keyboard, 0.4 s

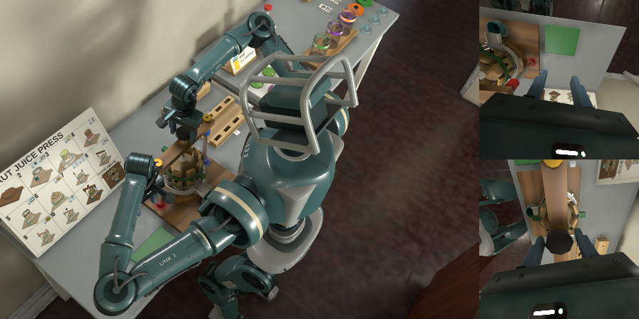R -58 1081 821, 0 100 1, -89 -1 46, 58. L -147 1110 583, -1 100 1, -69 0 -73, 46. Base. Camera 1395, 9 82 56, 99 -11 0

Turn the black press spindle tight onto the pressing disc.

R> f1 q50
